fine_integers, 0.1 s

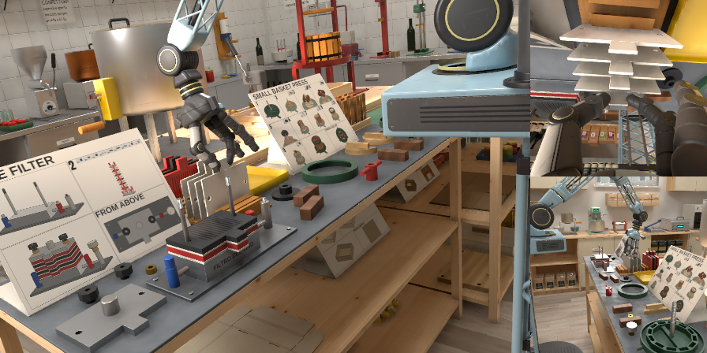R 650 112 157, -35 4 -94, -12 -99 0, 25, tips 0 -26 175, 30 99 175, 0 23 177, -30 99 175. Base. Camera -110 1036 472, 54 -79 -30, -84 -52 -13
64964,11246,15691,-30694,1847,5521,2548,0,-2585,17502,3034,9940,17485,0,2293,17702,-3034,9934,17485,0,0,0

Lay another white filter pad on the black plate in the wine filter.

64941,11254,19951,-30698,1842,5509,1066,0,-519,16711,3034,9911,17501,0,-798,16390,-3034,9900,17504,2,0,4
